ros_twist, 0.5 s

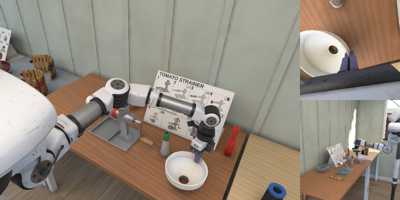R 724 -331 89, -11 3 -99, 97 -22 -11, 4. Base. Camera 78 -457 814, 71 41 -57, 52 -85 4

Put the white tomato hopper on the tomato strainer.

twist: {linear: {x: -0.009, y: 0.040, z: 0.072}, angular: {x: -0.01, y: 0.01, z: -0.14}}
gripper: {position: 0.000}
cmd_vel: {linear: {x: 0.000, y: 0.000}, angular: {z: 0.000}}
